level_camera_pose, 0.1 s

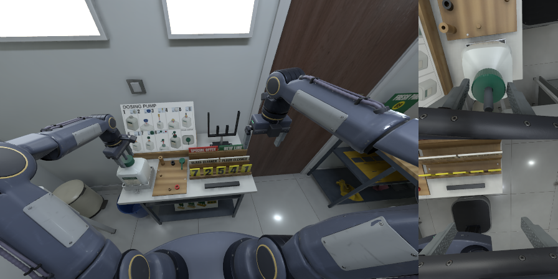R 191 373 347, 0 100 0, 99 0 11, 110. L -401 552 410, 0 100 0, -13 0 -99, 63. Base. Camera 1553, 0 71 70, 100 0 0
R548593337500600500599500511110 L400638353500600500487500401063 B500500500

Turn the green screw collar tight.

L400638353500600499536499407063
